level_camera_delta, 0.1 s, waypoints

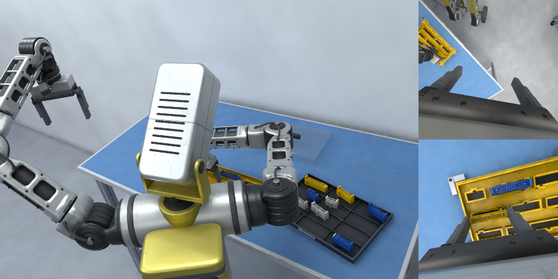R -151 881 1022, 14 97 19, 81 0 -59, 79. L -501 487 901, 0 100 0, -100 0 -3, 110. Base. Camera 927, -10 57 81, 99 17 0

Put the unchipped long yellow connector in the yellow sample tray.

R499511498501500499490 L501500501 B501500501
